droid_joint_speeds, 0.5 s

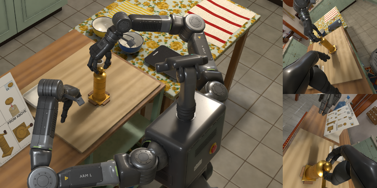R joints 116 41 -94 92 117 -64 -22, 509 -105 199, -1 -2 -100, 31 95 -2, 29, tips 15 25 125, 25 69 125, 6 69 126, -9 42 56, -22 42 50. L joints 97 56 -59 109 112 -83 -17, 418 167 233, 0 0 -100, -26 97 0, 96, tips 15 12 123, 23 -106 124, 6 -106 125, -10 -40 66, -21 -39 60. Torso joints 197. Base. Camera -418 1008 1571, 37 -58 -72, -78 -61 9

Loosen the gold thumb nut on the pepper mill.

[0.55, -0.12, -0.57, 0.52, -0.97, 0.12, 2.45, 0.69, 0.000, 0.000, 0.000, -0.002, -0.001, 0.000, 0.000, 0.000, 0.000, -0.002, -0.002, 0.017, 0.001, -0.003, 0.013, -0.01, 0.00, 0.00, 0.00, 0.00, 0.00, 0.00, 0.00, 0.000, 0.000, 0.000, 0.000, 0.000, 0.000, 0.000, 0.000, 0.000, 0.000, 0.000, 0.000, 0.000, 0.000, 0.000, 0.002, 0.000, 0.000, 0.000]
